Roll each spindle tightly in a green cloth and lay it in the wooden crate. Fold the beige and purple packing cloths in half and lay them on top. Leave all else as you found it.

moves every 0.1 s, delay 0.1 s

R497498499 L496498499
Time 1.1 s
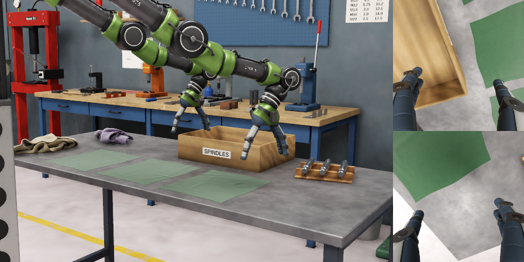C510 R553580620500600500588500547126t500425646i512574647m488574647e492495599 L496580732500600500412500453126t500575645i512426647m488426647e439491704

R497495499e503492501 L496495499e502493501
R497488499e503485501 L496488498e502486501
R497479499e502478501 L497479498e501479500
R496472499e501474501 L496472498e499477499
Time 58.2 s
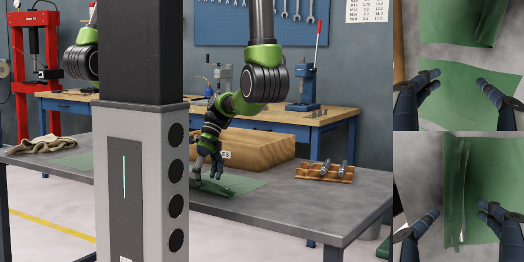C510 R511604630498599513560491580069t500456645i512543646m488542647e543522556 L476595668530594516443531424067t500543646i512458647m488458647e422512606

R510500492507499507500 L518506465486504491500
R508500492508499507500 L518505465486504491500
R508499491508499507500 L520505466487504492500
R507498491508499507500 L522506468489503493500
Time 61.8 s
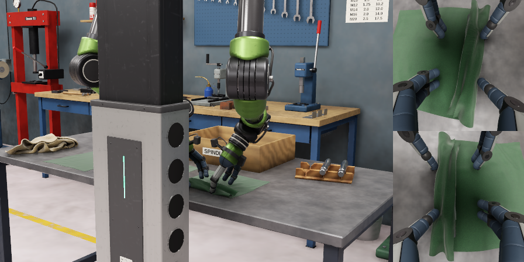C510 R521607628474589536559485579070t500456645i512543646m488543647e531518545 L501607644542589485441515421069t500544646i512457647m488457647e419518627

R503493504 L503493504
R503493504 L503493504
R503493504 L504493504
R504494505 L504493505
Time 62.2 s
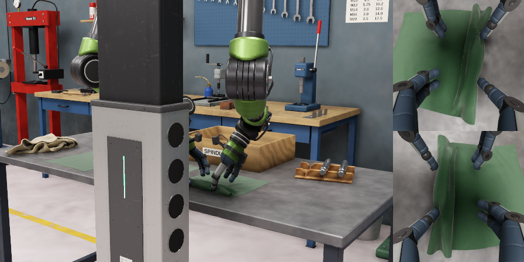C510 R522605629474589536559485579069t500456645i512543646m488543647e531519545 L502605645542589486441515421070t500544646i512457647m488457647e420518627

R504494506 L504494505
R504495505 L504495505
R503497504 L503497504
R502498503 L502498503
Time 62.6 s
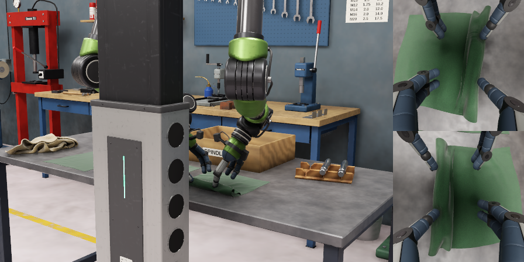C510 R523603631474589537559485579069t500456645i512543646m488543647e531519547 L503603647542589486441515421070t500544646i512457647m488457647e421519627

L501499502
hold
hold
hold
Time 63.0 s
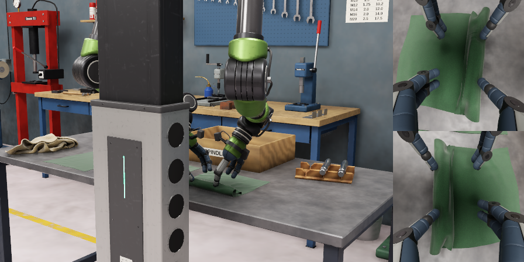C510 R524603632474589537559485579069t500456645i512543646m488543647e531519547 L503603647542589486441515421070t500544646i512457647m488457647e422519627

R499499499 L499499499
R498499497 L498499497
R497499495499500500500 L497498495499500501500
R496499493498500501500 L495499493
R494499492 L494499492498500502500
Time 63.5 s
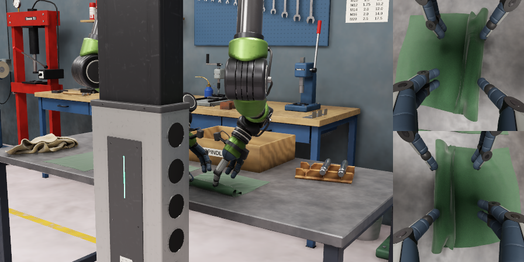C510 R523603631474590536559485579069t500456645i512543646m488543647e531519547 L503603646542590485441515421070t500544646i512457647m488457647e421519627

R493500491497500502500 L493501491498500502500
R493502491497500502500 L494502491497500502500
R493503492497500502500 L493503491497500502500
R494504492498500502500 L493504492497500502500
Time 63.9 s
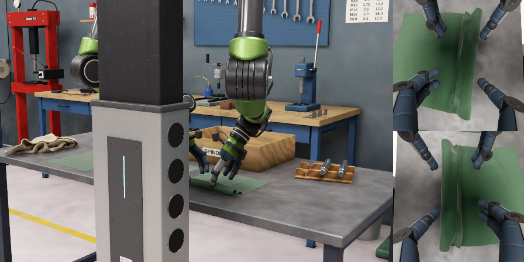C510 R521603628473590533559489580069t500456645i512543646m488543647e531519545 L501603644540590483440512421070t500544646i512457647m488457647e420518627

R494505492498500502500 L493505492
R494507492 L494507492498500501500
R494508492 L494508492
R494508492 L495508492
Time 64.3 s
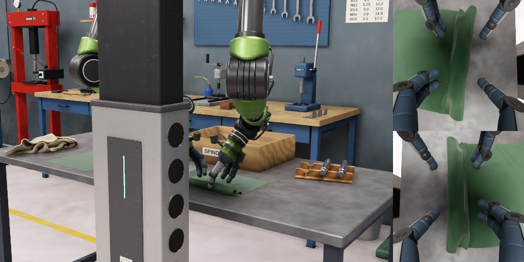C510 R519605626471590532560491580069t500456645i512543646m488543647e531518545 L499605641539590481440509420070t500544646i512457647m488457647e419518627

R495507492 L495507493
R494505492 L494505492
R494503492 L494503493
R495502494 L495502493
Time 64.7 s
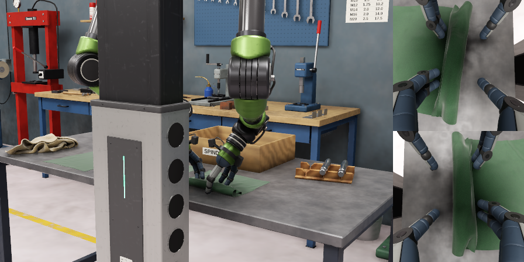C510 R517607623471590531560492580069t500456645i512543646m488543647e532518543 L497607639539590480440508420070t500544646i512457647m488457647e418518627

R496501495 L496501495
hold
hold
hold
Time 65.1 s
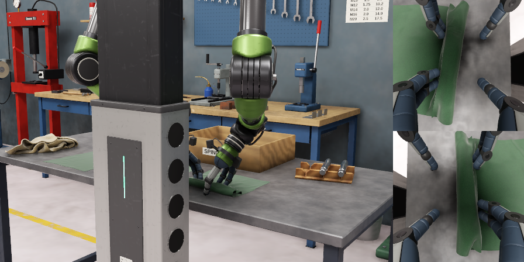C510 R516607622471590531560492580070t500456645i512543646m488543647e533517542 L496607637539590480440508420070t500544646i512457647m488457647e416517627

hold
R499500499499500501500 L499500499
R499500498 L499499498500500501500
R498500498 L498499497
R498500497m500499500 L498499497499500501500m500501500
R497500496499500500500 L497499497
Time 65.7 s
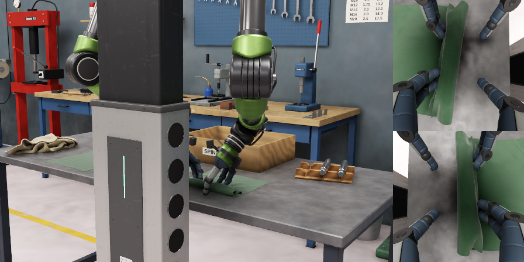C510 R516608621470590531560493580070t500456645i512543646m488544647e533517542 L496607637538590480440508420070t500544646i512457647m488456647e416517627

R497500495 L497499496
R497501495499500501500 L497498496499500501500
R497501495m500498500 L497498495
R496501495499500501500 L497498496
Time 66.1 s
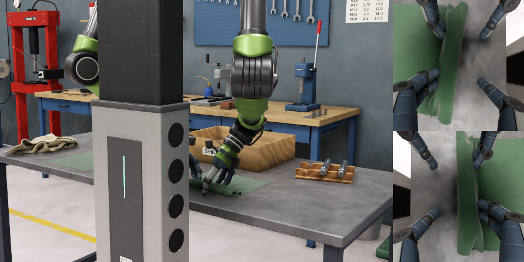C510 R515608620470591530560493580070t500456645i512543646m488544647e533517541 L495607636537590479440507420070t500544646i512457647m488456647e415516627

R496500495 L497499495499500500500m500502500
R496500496499500501500 L497499496499500500500
R497500496 L497499496
L497499497499500501500
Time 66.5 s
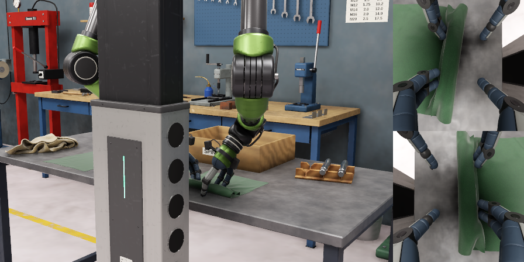C510 R514608618469591529560495580070t500456645i512543646m488543647e534517540 L494607634537590479440506420070t500544646i512457647m488457647e414516627

R498501497 L498499498
hold
hold
R500500500
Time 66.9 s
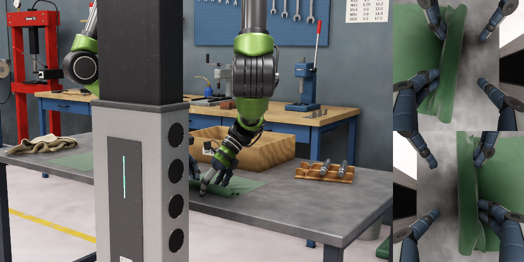C510 R513608618469590529560495580070t500456645i512543646m488543647e534517540 L493606633536591478440504420070t500544646i512457647m488457647e414516627

Rm500498500
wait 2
R501499501498500501500t500509500i500491500m500491500 L501499501499500501500t500492500i500508500m500509500
R502498502496500502500t500512500i500488500m500488500 L502499502497500502500t500488500i500512500m500512500
R503498504495500503500t500512500i500488500m500488500 L503499503496500503500t500488500i500512500m500512500
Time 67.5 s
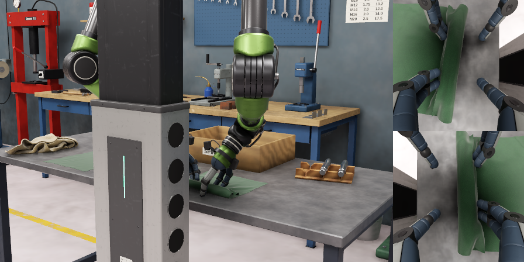C510 R513608618468591528560496580062t500460645i512539646m488540647e534517540 L493606633536591477440504420063t500541646i512460647m488460647e414516627

R503498504495500504500t500512500i500488500m500488500 L503499504495500503500t500488500i500512500m500512500
R503498504495500504500t500503500i500498500m500498500 L503499504495500504500t500498500i500502500m500501500
R503498504495500504500t500513497i500490498m500490498 L503499504495500504500t500490497i500508498m500508498
R503498503495500503500t500504500i500495500m500495500 L503499504495500504500t500496500i500504500m500504500
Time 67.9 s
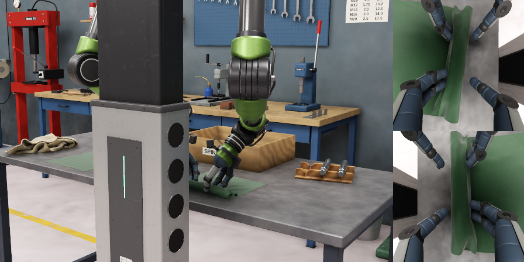C510 R514607619464591523560503580041t500471645i512529646m488530647e532518544 L494606635532591472440497420042t500530646i512471647m488470647e418517627

R503498504496500503500 L503499504495500503500t500495500i500505500m500505500
R502498504496500503500t500502500i500498500m500497500 L503500504495500504500m500504500
R502499504495500504500t500512497i500492498m500491498 L503500504495500504500t500491497i500507498m500508498
R503499504495500504500t500517494i500488496m500487496 L504500504496500504500t500481493i500515495m500516495
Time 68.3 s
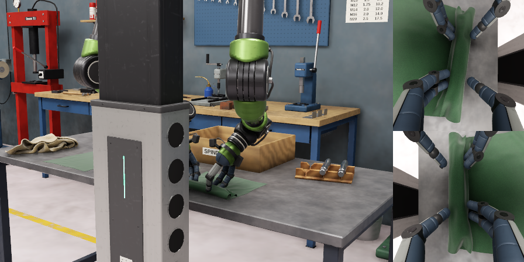C510 R515607620461590518560509580029t500477645i512523646m488525646e532519548 L495606636529590467440490420031t500524645i512476647m488475647e422519628

R503499504495500504500t500511496i500491498m500490497 L503500504495500504500t500501500i500500501m500501500
R503499504495500504500t500504499i500497500m500494499 L503500504495500503500t500507503i500496502
R503500504495500503500t500497502i500504502m500498500 L503501504495500503500t500512504m500494502
R503500505495500503500t500494503i500507503m500501501 L503501505496500503500t500506502
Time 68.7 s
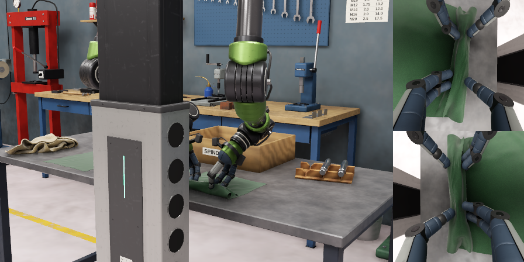C510 R516606621457589513559517579015t500485642i512515644m488520646e531521552 L496606637525589462441483421025t500521645i512480647m488479646e427521630

R503501504496500503500t500496502 L503501504496500504500t500501501i500498500
R502500503497500502500i500503501 L502500503t500499500
R501500501
hold
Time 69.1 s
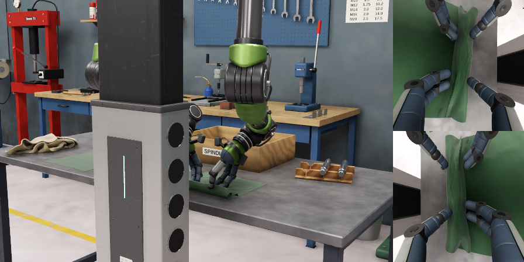C510 R517606622454588509558522578024t500480645i512521647m488521646e532522557 L497606638522588459442478422030t500525646i512477647m488477646e431522631

R500500500
hold
hold
hold
hold
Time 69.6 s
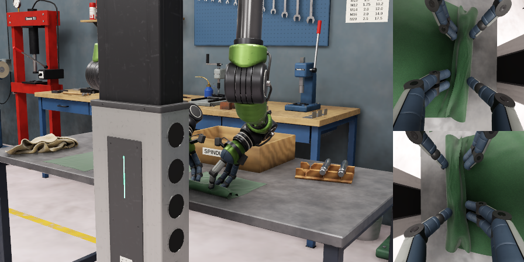C510 R517606622454588509558522578024t500480645i512521647m488521646e532522557 L497606638522588459442478422030t500524646i512477647m488477646e431522632

hold
R498501498503500498500 L498501497503500498500t500502500i500498500m500498501
R497501496506500496500t500499500i500501500m500501500 L496502494506500495500
R496502495509500494500t500496500i500503500m500503500 L495503493509500493500t500503500m500499500
R497502495510500493500t500494500i500504500 L495503494510501492500t500501500
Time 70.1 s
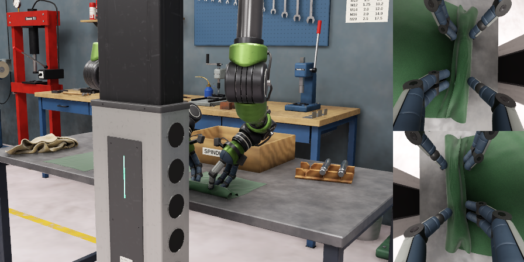C510 R516607622456589512559518579025t500479645i512521647m488522646e532522555 L496606638524589462441482421033t500526646i512475647m488475647e430521631

R497502496510500492500m500503500 L497502496510500492500
R498503497510500492500 L498502497510500492500
R498503498510500492500 L498503498510500493500
R499503498510500493500 L498503498509500493500
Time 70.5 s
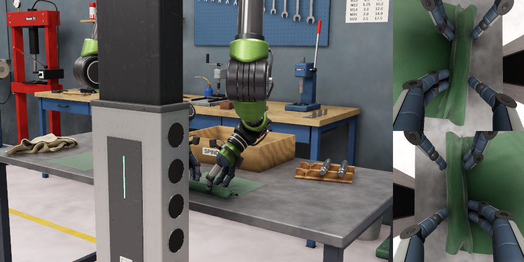C510 R516607621463591521560506580033t500474645i512524647m488525646e532520548 L495607636531590471440495420034t500527646i512475647m488476647e422519628

R499502498507500495500 L499502499507500495500
R499501498505500497500 L499501498504500496500
hold
hold
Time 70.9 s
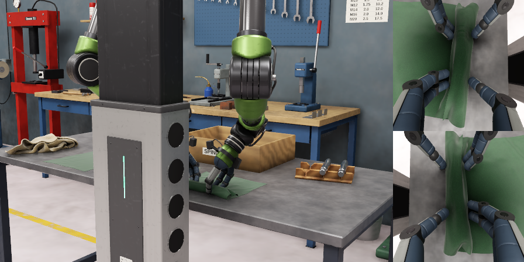C510 R515608621469590529560494580034t500474645i512525647m488525646e533518543 L495608636537590479440506420034t500527646i512475647m488476647e417517628

L500500500500500500500
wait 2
Rt500504500i500495500m500496500 Lt500494500i500506500m500505500
hold
Ri500495500m500496500 Lt500494500m500505500
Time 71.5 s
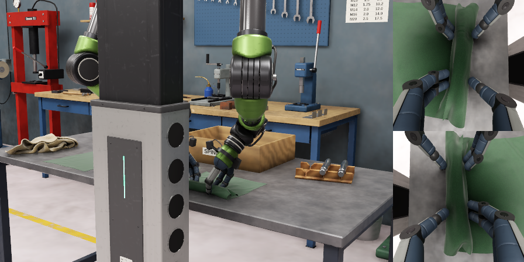C510 R515608621469590530560494580034t500474645i512525647m488525646e533517542 L495608636537590479440506420034t500527646i512475647m488476647e417517628

Rt500504500i500495500m500495500 Lt500494500i500506500m500505500
Ri500495500m500495500 Lt500494500i500506500m500505500
R500500500t500504501i500494500m500495500 Lt500494500m500505500
Rt500504501i500494500m500495500 L500500500t500498499i500507499m500506500
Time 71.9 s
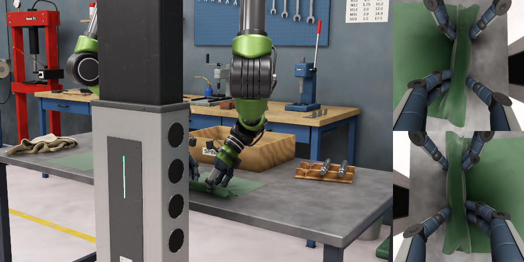C510 R515608621469590530560494580024t500479645i512519647m488520647e533517542 L495608636537590479440506420023t500521647i512481648m488480647e417517628

Rt500505500i500493499m500494500 Li500504498m500507499
Rt500502499i500492499 Li500503499m500508499
Ri500497499m500493499 Lm500508499
Rm500492499 Lm500508499
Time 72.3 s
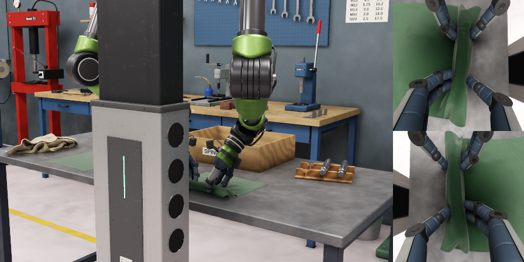C510 R515608621469590530560494580023t500478647i512518648m488519648e533517542 L495608636537590479440506420023t500523647i512483647m488482648e417517627

Rm500492499 Lt500492497i500505498m500506497
Rt500505498i500495498m500495498 Lt500487495i500508497m500510496
Rt500510497i500492497m500492497 Lt500482494i500512496m500513495
Rt500515495i500488496m500488495 Lt500483494i500512496m500514495
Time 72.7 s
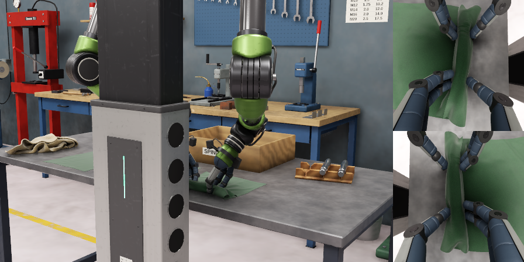C510 R515608621470590530560493580023t500477646i512517647m488518648e533517542 L495608636537590479440506420022t500522646i512483647m488482648e417517627

Rt500516494i500487495m500487495
hold
hold
Ri500487496
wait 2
R499500499 L499500499
R499499499 L499499499
R499498498 L498497498
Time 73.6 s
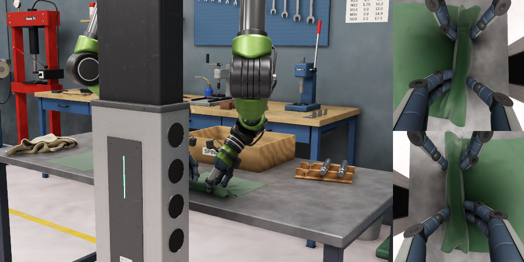C510 R515608621469590530560493580022t500478646i512517647m488518647e533517542 L495608636537590479440506420022t500522646i512483647m488482648e417517627

R498497497499500500500t500513495i500489496m500488496 L498496498t500485495i500510497m500512496
R497496496498500501500t500509497i500492497m500491497 L497496497499500501500t500489497i500507498m500509497
R496497495t500508498i500493498m500492498 L497497496498500502500t500491497i500505498m500508497
R496498495497500502500 L497498495497500502500
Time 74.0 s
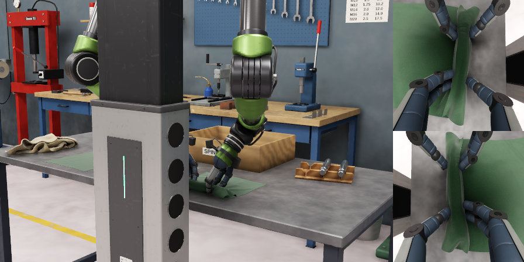C510 R515607620469590530560494580022t500478645i512516647m488518648e533517541 L495607636537590479440506420021t500522646i512484647m488482648e416517627

R496500494497500502500t500506499 L496499495497500502500t500491497i500505498m500510497
R496501494497500502500i500496499 L496500495497500502500t500493498i500503499m500509497
R496501495497500502500 L496501495497500502500
R497501495t500506498i500496499m500492497 L497501496498500502500m500508498
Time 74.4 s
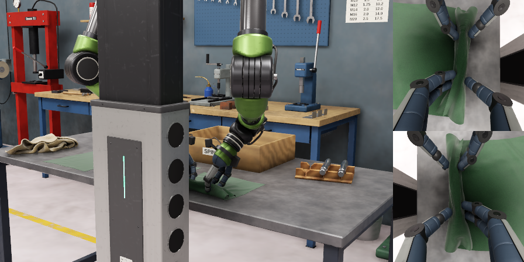C510 R514606619467591527560498580019t500480645i512514646m488518648e533517541 L493606634535590476440502420018t500520645i512487645m488481648e416517627

R498501496498500501500t500507498i500495499m500491497 L498501497
R499501497499500501500t500508497i500495498 L499500498499500501500
Rt500505499i500496499m500493498
hold
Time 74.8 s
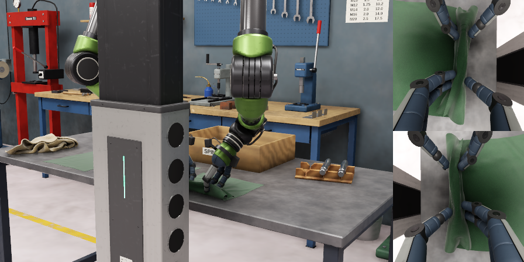C510 R513606617466591525560500580018t500480645i512513646m488518648e533517541 L493607633534591474440500420018t500520645i512487646m488481648e416517627

Rt500505499
hold
hold
R500502500499500500500
R500502500498500501500 L500501500498500501500
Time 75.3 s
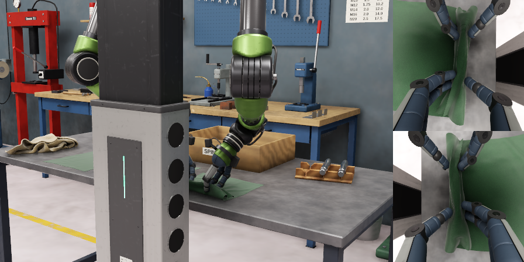C510 R513606617465591525560501580018t500481645i512513646m488518648e533517541 L493606633533591474440499420018t500520645i512487646m488481648e416517627

R500502500497500502500 L500501501497500502500
R501502501496501503500 L501501501496500503500
R501502501495501504500 L501501501495500504500
R501502502494500504500 L501501502494500505500
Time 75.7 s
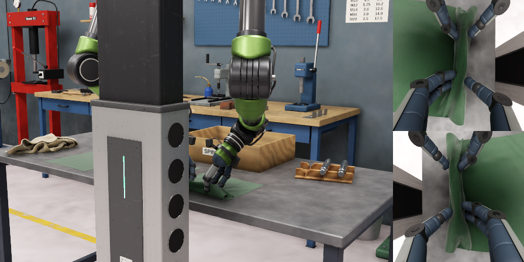C510 R513606618463590522560505580018t500480645i512513646m488518648e533518543 L493607633532590471440495420018t500520645i512487646m488481648e418517627

R501502502494500504500m500492497 L501501502494500505500
R501502502493500504500 L501501502494500505500
R501502501494500504500 L501501502494500505500
R501503501494500504500t500506498 L501501501495500504500
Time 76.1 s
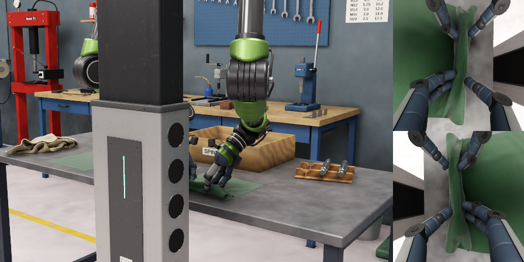C510 R513606618459590516560513579018t500480645i512513646m488518647e532519547 L493607633527590465440487421018t500520645i512487646m488481648e422519628

R501503501495500504500 L501501501496500504500
Rt500507498 L501501501497500503500
Ri500495498m500491497
Rt500508497 Lt500493498m500509497
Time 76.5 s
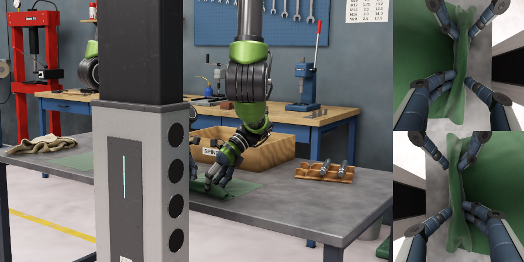C510 R513607618455589511559519579018t500480645i512513646m488518647e532521551 L493607634523589461440481422018t500520645i512487646m488481648e425520629

Rt500506498i500497499m500493498
Ri500496499 Lt500494498
Rt500507498m500492498
Rt500506499i500497499m500493498
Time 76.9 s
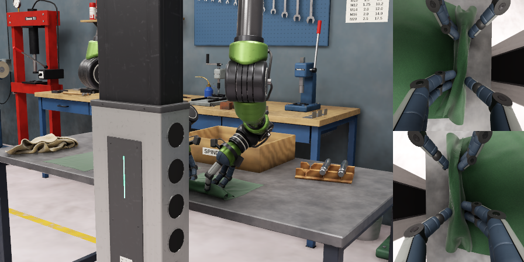C510 R513607618455589511559520579018t500480645i512513646m488518647e532521552 L493607634523589460441480422018t500520645i512487646m488482648e426520630

R500502500t500505499i500498499m500494498 Lt500494499i500501500m500507498
R501501501t500503500i500502500m500497499 L500500501t500497499i500498500m500504498
R502500502t500499500i500506500m500501499 L501499502t500501500i500494501m500499499
R503499503i500507501m500503500 L503498504t500502500i500493501m500498499
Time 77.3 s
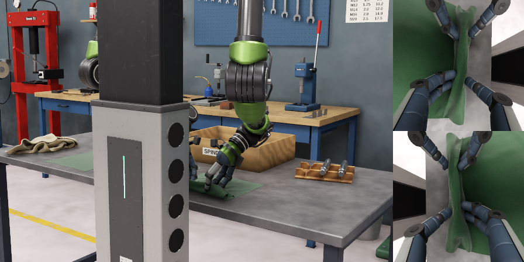C510 R514607618455589511559520579019t500479645i512514646m488518647e532521552 L493607634523589460441480422019t500520645i512486646m488482647e426520630

R503498505t500499500m500503500 L504498505
R504498506 L505498506m500498500
R504498506 L504498505m500499500
R504498505i500501500 L504498505
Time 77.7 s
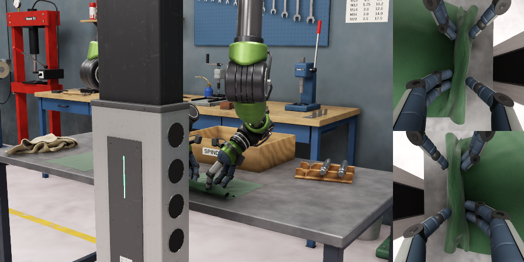C510 R514606620455589511559520578024t500478645i512519647m488520647e531521553 L494606635523589460441480422025t500522645i512480646m488480647e427521630

R504498505 L504498505
R504498505 L504498505
R504498506 L504498505t500499500
R504499506 L504498506
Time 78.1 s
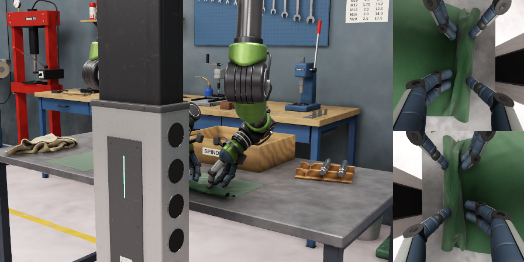C510 R516605622455589511559520578025t500478645i512520647m488521647e531521554 L496605637523589460441480422025t500522645i512480647m488479647e429521631

R505499506t500501500 L505499506
R505499506 L505499506
R505499506 L505500506
R504500506 L504500506
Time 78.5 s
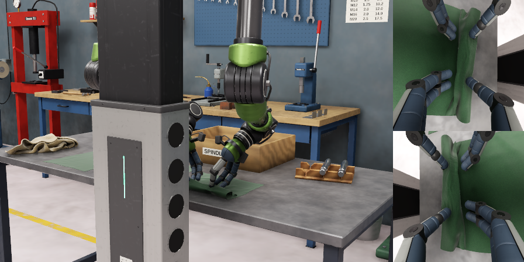C510 R518605624455589511559520578025t500478646i512520647m488521647e532522556 L497605639523589460441480422025t500522645i512480647m488479647e430522631

R504500506 L504500506t500499500
R504501506 L504500506
R505501506t500502500 L505500506t500498500
R505501506 L505501506
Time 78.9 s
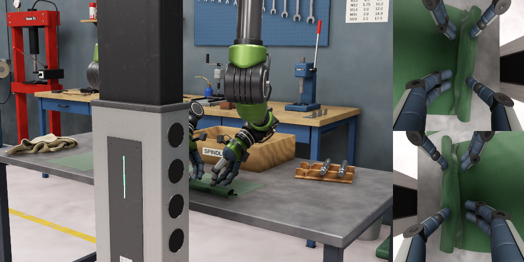C510 R519605626455589511559520578025t500478646i512520647m488521647e532522558 L499605641523589460441480422025t500522646i512480647m488479647e432522632

R504501505 L504501505
hold
hold
R500501500501500499500 L500501500501500499500
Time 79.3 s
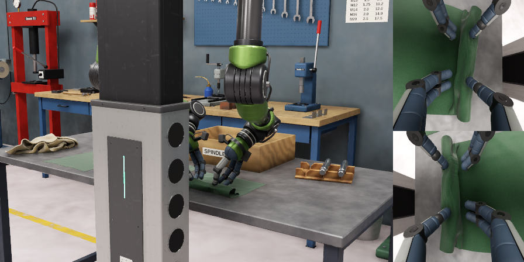C510 R520605627455589511559520578025t500478646i512520647m488521647e532523560 L500605642523589460441480422025t500522646i512480647m488479647e434523633

hold
Rt500503499 Lt500498499
L500500500
R500499500502500498500 L500498499502500499500
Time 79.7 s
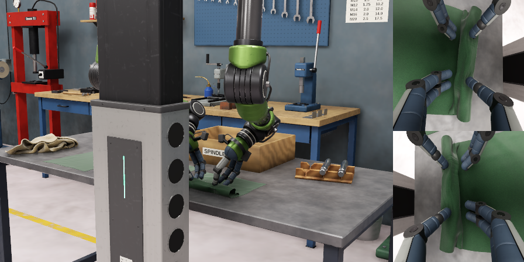C510 R520605627456589511559519578025t500478646i512520647m488521647e532523560 L500605643523589461441481422025t500522646i512480647m488479647e434523633

R500495499503500496500 L499495499504500498500t500498500
R500492496503499493500 L496492499508500499500
R501491492502499489500 L493491501511501501500t500499500
R503493488499498486500t500499501 L490493503513502504500t500501500
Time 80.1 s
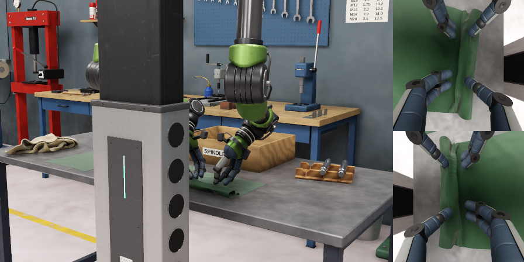C510 R520603627460591513559515579023t500480645i512520647m488521647e532522557 L499603643524591465440486421023t500520645i512480647m488479647e431522632

R505496487497498484500 L488496505514502508500
R507498487495498483500 L487498507515501510500
R509499488494499483500t500499500 L487498509515501511500t500501500
R510498488494499482500 L488497511516501511500
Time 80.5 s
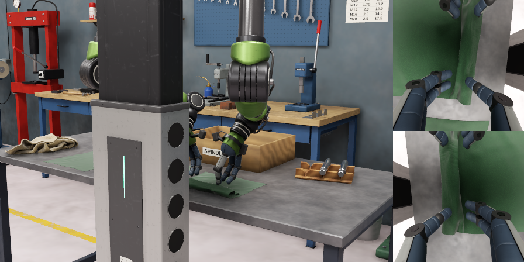C510 R522602623476597510560507580024t500479646i512520647m488521647e533521552 L495602645516597480440493420024t500521645i512480647m488479647e426521631

R512497489495500482500 L488497512516500510500
R513498489496500484500 L487498512515500508500
R514500489497500486500 L487500512512500506500
R512503490498500491500 L488503510508500504500
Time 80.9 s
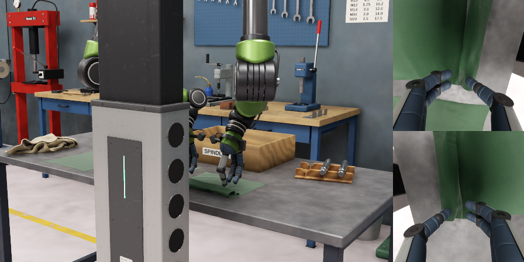C510 R527601619495600504560500580025t500479646i512520647m488521647e536520549 L491601649505600497440501420024t500521645i512480647m488479647e423520633

R510505492 L491505508505500503500
R506504495500500498500 L494504505
hold
L499501501
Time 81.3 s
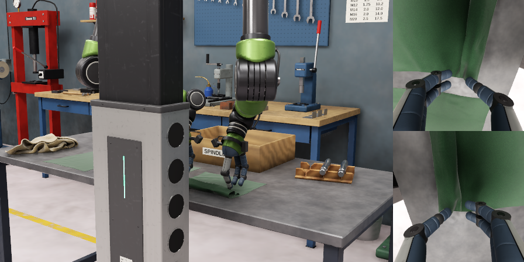C510 R530603616502600503560497580025t500479646i512520647m488521647e536520547 L488602652502600503440503420024t500521645i512480647m488479647e422520633

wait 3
R500501501t500503499i500497499m500498499 L501501500t500498499i500502499m500502499
R500502502t500511496i500492497m500492497 L502502500t500488496i500509497m500510497
R501504504t500504499i500497499m500497499 L504504501500500499500t500496499i500503499m500503499
R502505505500501500500t500510497i500492498m500492498 L506506502t500487495i500511497m500511497
